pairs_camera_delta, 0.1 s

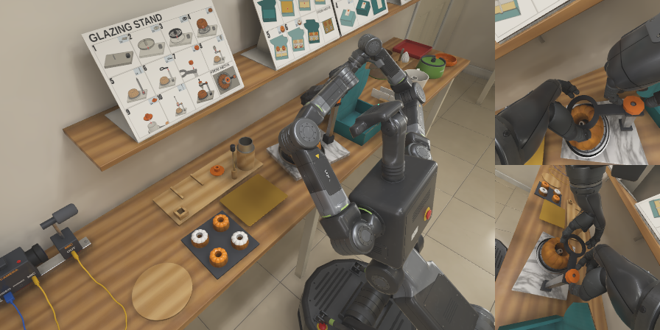R 367 -279 1343, -1 72 69, -94 23 -25, 19, tips 13 24 124, 15 70 125, 7 45 62, -10 43 56, -22 42 51. L 278 -229 1311, 14 57 81, 79 42 -44, 81, tips 13 -1 124, 24 -96 125, 6 -96 126, -10 -43 56, -22 -42 51. Base. Camera 987, 0 -72 -69

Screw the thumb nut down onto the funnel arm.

R: position x=+10 y=-19 z=-19 rotation rx=-0.8 ry=-0.3 rz=+3.2 grip=+16 thumb thumb_x=+2 thumb_y=-13 thumb_z=+0 index index_x=+0 index_y=+13 index_z=+0 middle middle_x=+0 middle_y=-1 middle_z=+6 ring ring_x=+0 ring_y=-2 ring_z=+4 little little_x=+0 little_y=-1 little_z=+3 | L: position x=-18 y=-13 z=-22 rotation rx=-0.3 ry=-0.2 rz=+0.9 grip=+15 thumb thumb_x=+1 thumb_y=+11 thumb_z=+0 index index_x=+0 index_y=-8 index_z=+0 middle middle_x=+0 middle_y=-10 middle_z=+0 ring ring_x=+0 ring_y=+2 ring_z=+4 little little_x=+0 little_y=+1 little_z=+4 | base forward=+0 left=+0 turn_left=+0.0
